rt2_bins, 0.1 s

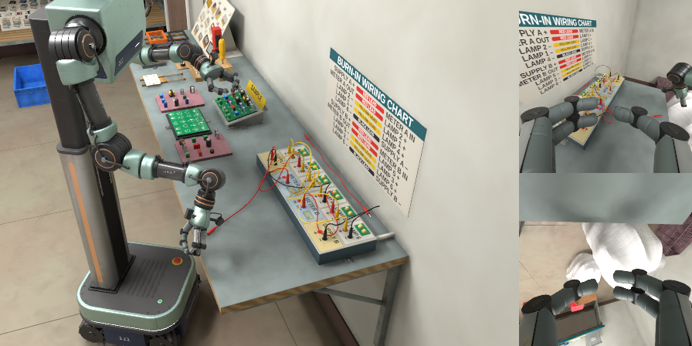R 403 -412 66, -25 -53 -81, 65 -71 27, 18, tips 0 -18 130, 12 17 131, -12 17 130. L 419 145 325, 77 -54 -32, -57 -82 0, 18, tips 0 18 129, 12 -17 131, -12 -17 130. Base. Camera 830 -1503 1197, -15 79 -59, 98 18 0

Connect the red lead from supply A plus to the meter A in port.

0 128 129 128 128 128 128 219 128 128 128 128 128 128 128 128 128 128 129 128 128 128 128 218 128 128 128 128 128 128 128 128 128 131 150 128
